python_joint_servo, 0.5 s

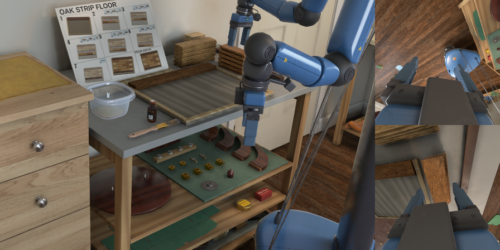R joints 48 11 88 8 -100 -4, 384 -512 923, 10 10 -99, -68 -72 -14, 74. L joints 39 7 108 0 -115 -39, 381 457 1000, 0 0 -100, 0 -100 0, 94. Torso joints 813. Base. Camera 500 1690 1626, 3 -89 -45, -100 -7 7
right.servo_j([0.845, 0.196, 1.539, 0.141, -1.745, -0.070])
right.gripper.move(0.074)
left.servo_j([0.677, 0.126, 1.886, 0.000, -2.010, -0.677])
left.gripper.move(0.094)
torso.move(0.813)
base.move(0.000, 0.000, 0.000)

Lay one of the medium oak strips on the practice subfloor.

right.servo_j([0.843, 0.205, 1.432, 0.139, -1.649, -0.091])
right.gripper.move(0.065)
left.servo_j([0.678, 0.126, 1.886, 0.000, -2.010, -0.678])
base.move(0.000, 0.000, 0.001)
